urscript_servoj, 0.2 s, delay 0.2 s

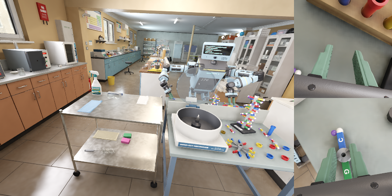R joints 111 99 -110 99 -42 51 -95, 374 -486 25, 29 61 -73, 90 -43 0, 23. L joints 130 33 -116 120 -124 76 109, 512 152 74, 47 12 -87, 24 -97 0, 36. Torso joints 349. Base. Camera 1830 -689 618, -91 -7 -40, -11 99 6
servoj([1.9319, 1.7269, -1.9235, 1.7224, -0.7262, 0.8933, -1.6631]) # right
rq_move(202) # right
servoj([2.2602, 0.5744, -2.0160, 2.0985, -2.1658, 1.3326, 1.9100]) # left
rq_move(172) # left
set_torso([0.349])
set_base([0.000, 0.000, 0.0000])

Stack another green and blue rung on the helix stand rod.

servoj([1.9541, 1.8086, -1.7570, 1.8740, -0.8602, 0.9850, -1.4366]) # right
rq_move(255) # right
servoj([2.2611, 0.5749, -2.0156, 2.0989, -2.1653, 1.3327, 1.9097]) # left
set_base([0.000, 0.000, -0.0001])
